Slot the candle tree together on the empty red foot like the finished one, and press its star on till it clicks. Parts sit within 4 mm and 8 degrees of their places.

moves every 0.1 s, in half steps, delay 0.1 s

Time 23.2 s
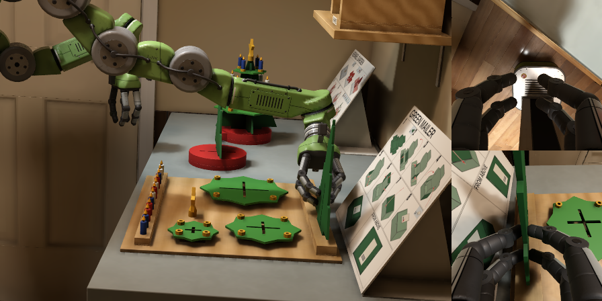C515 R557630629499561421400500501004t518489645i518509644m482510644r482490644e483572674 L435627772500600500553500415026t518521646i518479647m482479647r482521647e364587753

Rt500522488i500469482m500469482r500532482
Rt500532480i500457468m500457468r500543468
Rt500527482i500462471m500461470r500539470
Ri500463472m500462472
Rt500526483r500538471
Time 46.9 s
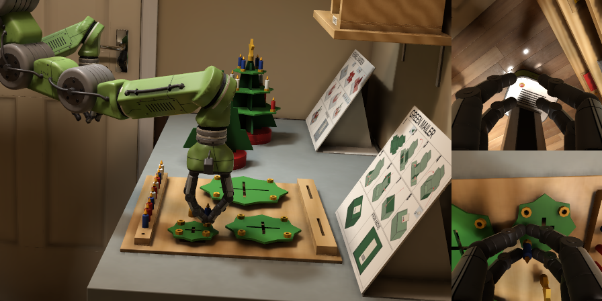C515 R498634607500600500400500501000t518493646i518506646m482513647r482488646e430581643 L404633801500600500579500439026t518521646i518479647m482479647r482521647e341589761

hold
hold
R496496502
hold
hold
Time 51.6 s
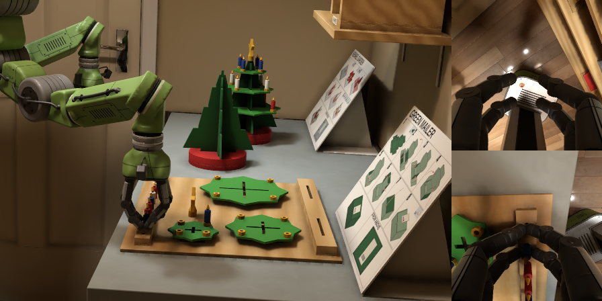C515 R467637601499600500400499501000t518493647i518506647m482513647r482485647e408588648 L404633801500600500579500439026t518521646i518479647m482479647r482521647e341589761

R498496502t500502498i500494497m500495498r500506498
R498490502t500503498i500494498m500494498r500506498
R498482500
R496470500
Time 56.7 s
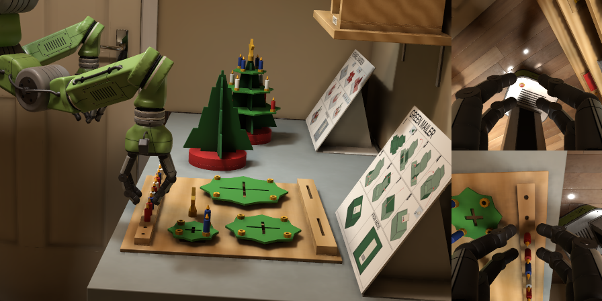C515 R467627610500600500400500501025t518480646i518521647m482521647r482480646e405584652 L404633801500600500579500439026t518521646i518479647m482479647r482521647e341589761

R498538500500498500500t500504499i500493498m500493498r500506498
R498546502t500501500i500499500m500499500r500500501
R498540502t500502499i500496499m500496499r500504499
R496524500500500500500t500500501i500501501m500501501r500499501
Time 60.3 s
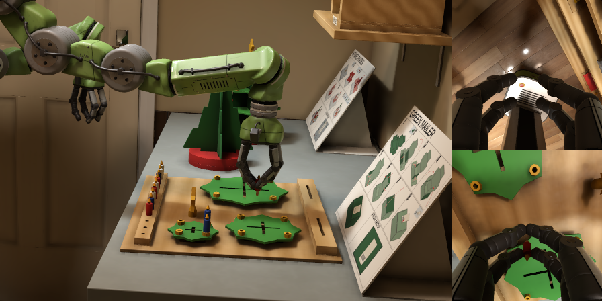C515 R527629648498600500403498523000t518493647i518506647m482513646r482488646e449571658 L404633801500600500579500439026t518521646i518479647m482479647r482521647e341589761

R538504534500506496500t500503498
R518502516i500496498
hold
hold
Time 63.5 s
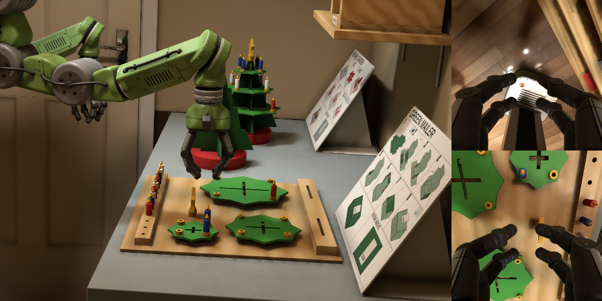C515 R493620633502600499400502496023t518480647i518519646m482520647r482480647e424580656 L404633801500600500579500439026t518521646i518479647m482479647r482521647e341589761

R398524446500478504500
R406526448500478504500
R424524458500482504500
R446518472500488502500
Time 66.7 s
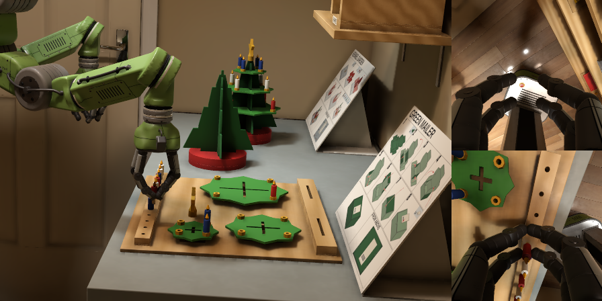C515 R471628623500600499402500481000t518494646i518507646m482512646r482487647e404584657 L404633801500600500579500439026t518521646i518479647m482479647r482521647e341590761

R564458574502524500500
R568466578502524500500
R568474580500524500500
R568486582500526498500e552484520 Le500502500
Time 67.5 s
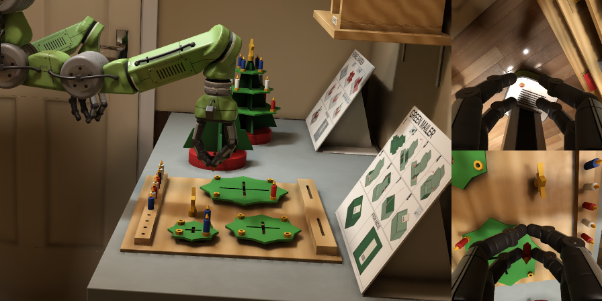C515 R501620656499600499401499516000t518494646i518507646m482512646r482487647e426577664 L404633801500600500579500439026t518521646i518479647m482479647r482521647e341590761

R574518576500526496500
R574520574502526496500
R574522574502526496500
R574526572500526496500
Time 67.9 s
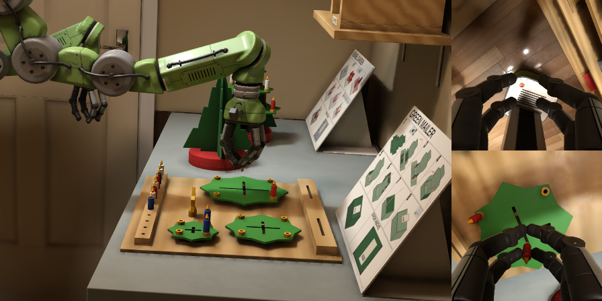C515 R518624673499600500406499535000t518494646i518507646m482512646r482487647e441576670 L404633801500600500579500439026t518521646i518479647m482479647r482521647e341590761

R570526568500524496500
R554520554502518496500
R536514536502512496500
R518506516
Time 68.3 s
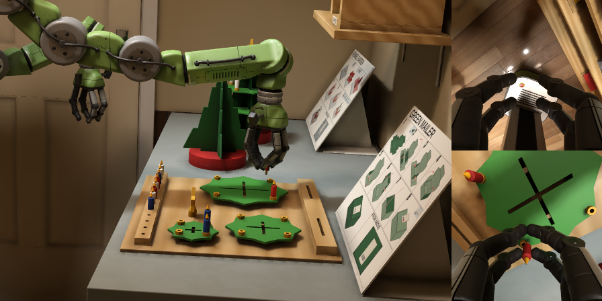C515 R531629686499600499413499549000t518494646i518507646m482512646r482487647e454568677 L404633801500600500579500439026t518521646i518479647m482479647r482521647e341590761

R504500502502502498500
hold
hold
R498498500
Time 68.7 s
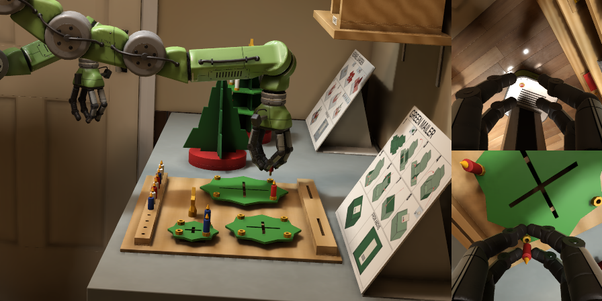C515 R533630687499600500414499550000t518494646i518507646m482512646r482487647e456565678 L404633801500600500579500439026t518521646i518479647m482479647r482521647e341590761

hold
R496502502498500496500
R494508502496500494500
R494512500496500494500
R496510500
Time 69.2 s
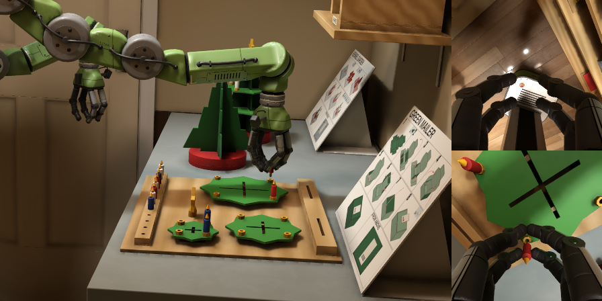C515 R533631687502600499414502550000t518494646i518507646m482512646r482487647e455568678 L404633801500600500579500439026t518521646i518479647m482479647r482521647e341590761

R496512500498500498500
R496512500
R496508500
hold
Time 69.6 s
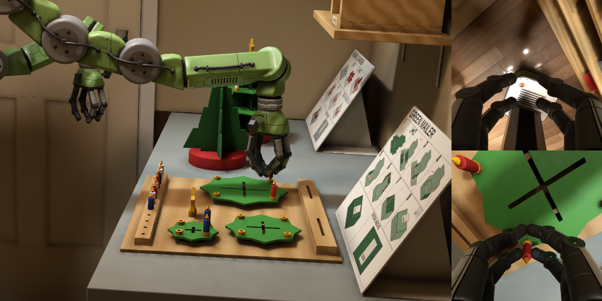C515 R533634687503600497414504550000t518494646i518507646m482512646r482487647e454570679 L404633801500600500579500439026t518521646i518479647m482479647r482521647e341590761

hold
hold
R498498500t500501499i500498499m500496499r500505498
R498500500t500495500i500503500m500500499r500500499
Rt500489501i500510501m500505501r500496500
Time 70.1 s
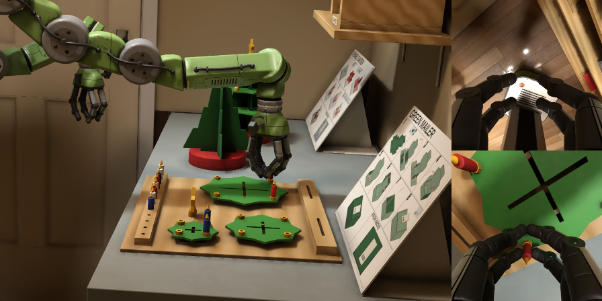C515 R533635687504600497414504550000t518494646i518507646m482513646r482487647e454570679 L404633801500600500579500439026t518521646i518479647m482479647r482521647e341590761

R496502500t500488501i500511501m500506500r500494500
R496498500m500506500r500494500
R496492500t500498500i500503500m500501500r500499500
R496474500t500499500i500503500m500502500r500498500
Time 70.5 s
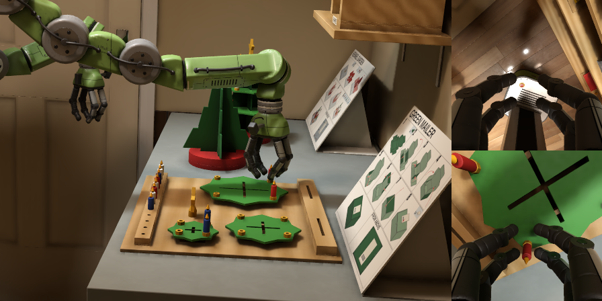C515 R533635687503600497414504550020t518482647i518517647m482518646r482482647e454570679 L404633801500600500579500439026t518521646i518479647m482479647r482521647e341590761

R490458496t500499500i500502500
R470454476500490500500
R444464452500476500500
R426474434500468502500
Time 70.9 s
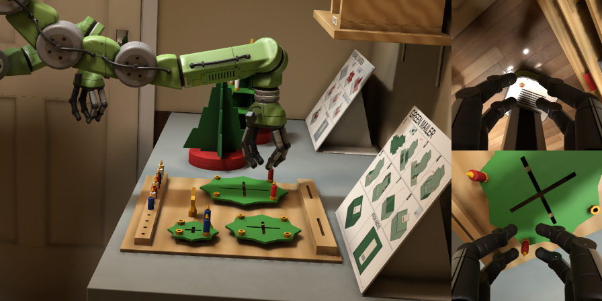C515 R529627684504600498411505546023t518481647i518519647m482519646r482481647e451572678 L404633801500600500579500439026t518521646i518479647m482479647r482521647e341590761

R418482426500464504500
R414486424500462504500
R414486422500462504500
R414488424500462504500
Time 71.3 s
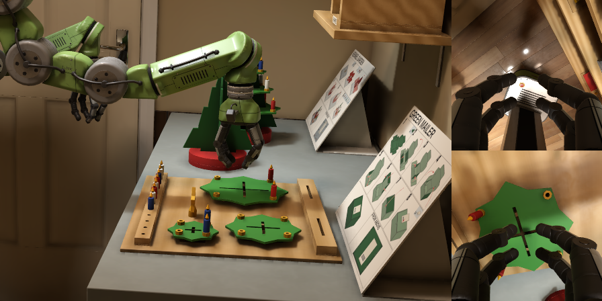C515 R512623668504600499402504521023t518481647i518520647m482520646r482480647e437581670 L404633801500600500579500439026t518521646i518479647m482479647r482521647e341590761

R412490424500462504500t500499500
R410492424500462504500
R410494424498460504500
R414502422498460504500
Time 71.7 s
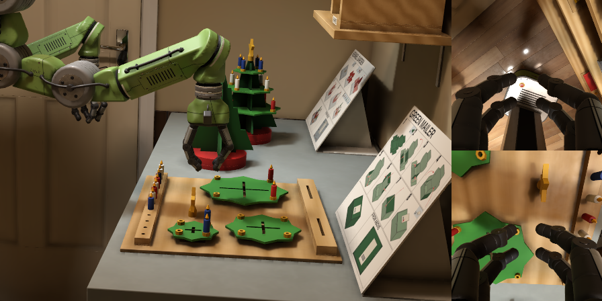C515 R494621652503600500400503494024t518480647i518520647m482520646r482480647e421583664 L404633801500600500579500439026t518521646i518479647m482479647r482521647e341590761

R416512422500460504500
R418520422500462504500
R424524426498464504500i500501500m500501500r500499500
R442522442498470502500
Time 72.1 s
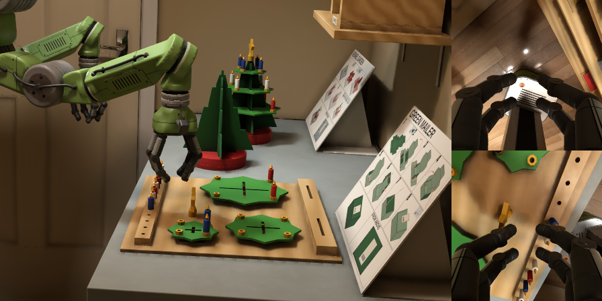C515 R477624636501600501406502466024t518480647i518520647m482520646r482480647e407583660 L404633801500600500579500439026t518521646i518479647m482479647r482521647e341590761

R458516460498478502500
R478508480
R492502492
hold
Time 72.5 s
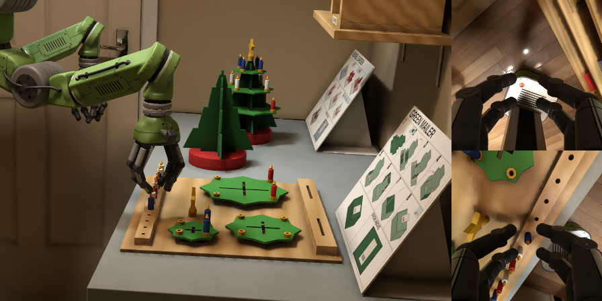C515 R470627628501600500411501454025t518480647i518520647m482520647r482480647e401583660 L404633801500600500579500439026t518521646i518479647m482479647r482521647e341590761

hold
R498518502i500499500m500499500r500501500
R496538502498498502500t500503500i500497500m500497500r500503500
R496546500t500503499i500495499m500496499r500504499
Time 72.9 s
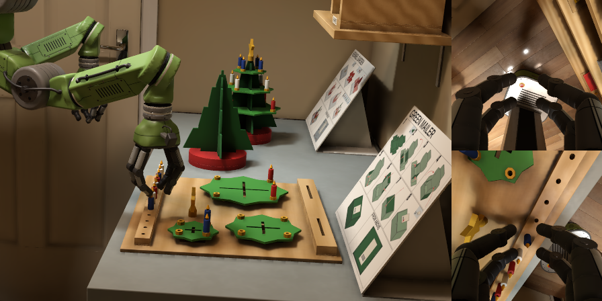C515 R469630628500600500411500454025t518480647i518520647m482520647r482480647e401584660 L404633801500600500579500439026t518521646i518479647m482479647r482521647e341590761

R498542500500500500500t500505498i500493498m500494498r500507498
R500524500t500504500i500496500m500496500r500504500
R498508500t500503501i500496501m500497501r500503501
Rt500502501i500497501m500498501r500502501
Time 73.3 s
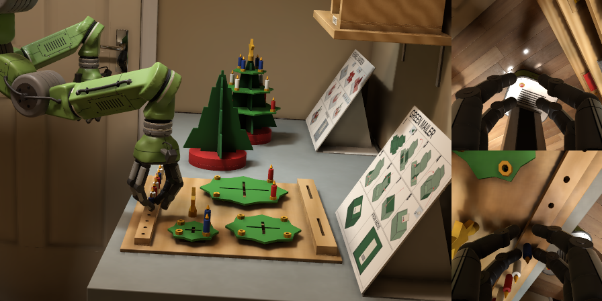C515 R470637628499600500411499453014t518485646i518514646m482515646r482485646e401588660 L404633801500600500579500439026t518521646i518479647m482479647r482521647e341590761

Rt500504500i500496500m500496500r500504500
Rt500505500i500495500m500495500r500505500
Rt500505500i500495500m500500501r500501500
Rt500505500i500495500m500501500
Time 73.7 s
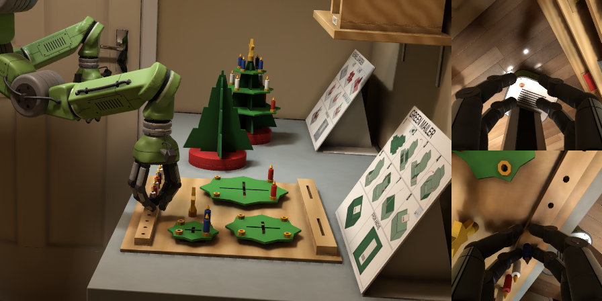C515 R469637628499600499411499453005t518490647i518510647m482513647r482487647e401589660 L404633801500600500579500439026t518521646i518479647m482479647r482521647e341590761

Rt500505500i500495500r500500499
Rt500501500i500498499m500495499r500504499
R498496500t500503498i500494497m500490497r500509497
R498490500t500502498i500496497m500492497r500507498
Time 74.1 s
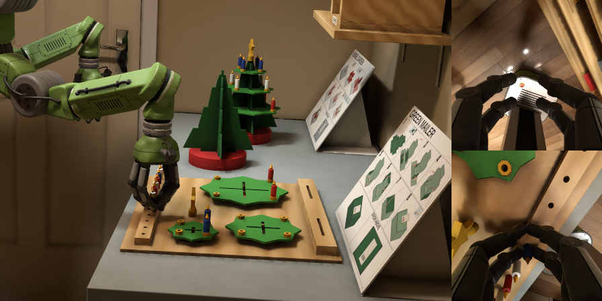C515 R469637628499600499411499453000t518493647i518507647m482514647r482487647e401589660 L404633801500600500579500439026t518521646i518479647m482479647r482521647e341590761

R498482500t500504498i500494497m500491497r500509497
R498470500t500502499i500497499m500493498r500506498
R498462500500504500500i500497499
R504470490500518500500
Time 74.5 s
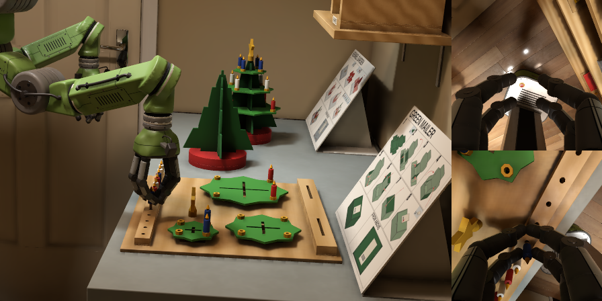C515 R469633628499600499411499454000t518493646i518506646m482513647r482488647e401587660 L404633801500600500579500439026t518521646i518479647m482479647r482521647e341590761

R510484480500536500500
R514494472500548500500
R516498470500554498500
R518498470500554498500
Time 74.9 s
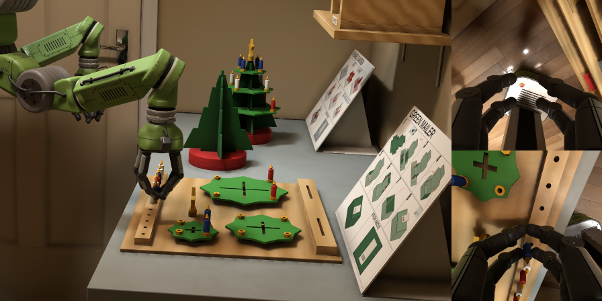C515 R472630624499600500402499480000t518493646i518506646m482513647r482488647e405585658 L404633801500600500579500439026t518521646i518479647m482479647r482521647e341590761

R516498468500554500500
R514498470500554500500
R516498470500556498500
R516498470500556498500
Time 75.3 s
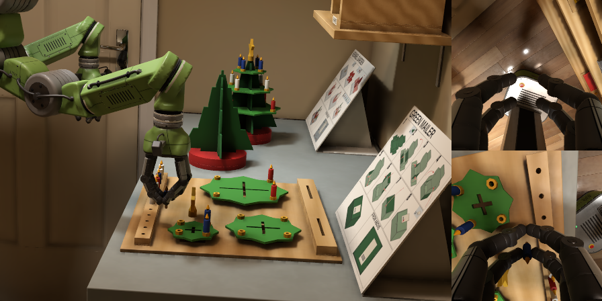C515 R476630617499600500402499520000t518493646i518506646m482513647r482488647e410586653 L404633801500600500579500439026t518521646i518479647m482479647r482521647e341590761

R516498470498554500500
R514498470498554500500
R514498472500552498500
R510498478500540498500
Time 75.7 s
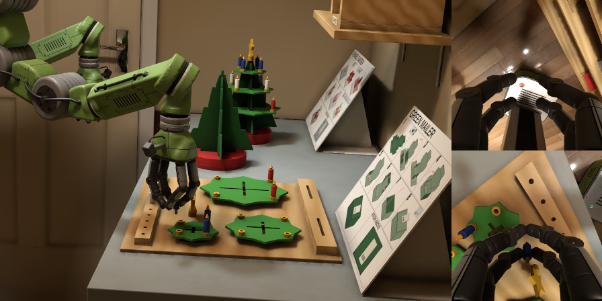C515 R480630611500600500418499558000t518493646i518506646m482513647r482488647e415587649 L404633801500600500579500439026t518521646i518479647m482479647r482521647e341590761

R506496484498528500500
R502496492498514500500
hold
hold
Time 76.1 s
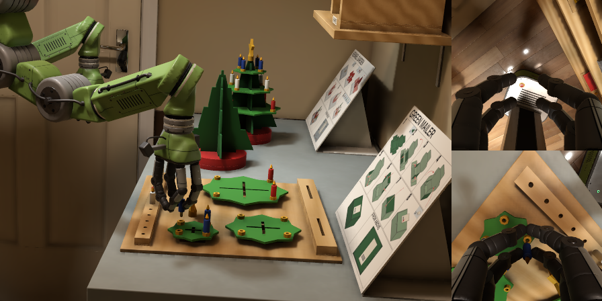C515 R482630608500600500430500571000t518493646i518506646m482513647r482488647e418587647 L404633801500600500579500439026t518521646i518479647m482479647r482521647e341590761

hold
R496506500504500500500
R496512500506500498500
R496514500506500498500
R498512500
